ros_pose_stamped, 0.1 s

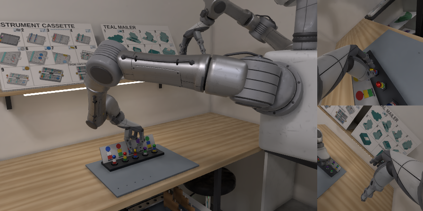R 545 -139 452, 0 0 -100, 100 0 0, 104, tips 9 -10 133, 25 112 135, 7 113 135, -11 113 131. L 641 142 63, 0 0 -100, 29 96 0, 7, tips 17 -39 134, 26 -61 135, 7 -63 134, -11 -46 60. Base. Camera -158 824 497, 67 -70 -23, -73 -69 -2
right_pose: {position: {x: 0.5448, y: -0.1393, z: 0.4516}, orientation: {x: -0.707, y: -0.707, z: 0.001, w: 0.001}}
right_gripper: {position: 0.1037}
right_thumb: {thumb_x: 0.0088, thumb_y: -0.0100, thumb_z: 0.1331}
right_index: {index_x: 0.0249, index_y: 0.1123, index_z: 0.1349}
right_middle: {middle_x: 0.0065, middle_y: 0.1127, middle_z: 0.1353}
right_ring: {ring_x: -0.0114, ring_y: 0.1131, ring_z: 0.1313}
left_pose: {position: {x: 0.6406, y: 0.1418, z: 0.0625}, orientation: {x: -0.145, y: -0.989, z: 0.001, w: 0.002}}
left_gripper: {position: 0.0070}
left_thumb: {thumb_x: 0.0166, thumb_y: -0.0388, thumb_z: 0.1337}
left_index: {index_x: 0.0255, index_y: -0.0611, index_z: 0.1354}
left_middle: {middle_x: 0.0070, middle_y: -0.0629, middle_z: 0.1344}
left_ring: {ring_x: -0.0108, ring_y: -0.0462, ring_z: 0.0602}
base: {forward: 0.0000, left: 0.0000, turn_left: 0.000}

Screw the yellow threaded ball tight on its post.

right_thumb: {thumb_x: 0.0088, thumb_y: -0.0099, thumb_z: 0.1331}
left_pose: {position: {x: 0.6407, y: 0.1418, z: 0.0626}, orientation: {x: -0.137, y: -0.991, z: 0.001, w: 0.002}}
left_gripper: {position: 0.0000}
left_thumb: {thumb_x: 0.0167, thumb_y: -0.0408, thumb_z: 0.1327}
left_index: {index_x: 0.0255, index_y: -0.0606, index_z: 0.1349}
left_middle: {middle_x: 0.0070, middle_y: -0.0619, middle_z: 0.1344}
left_ring: {ring_x: -0.0108, ring_y: -0.0457, ring_z: 0.0604}
base: {forward: -0.0002, left: 0.0000, turn_left: 0.000}
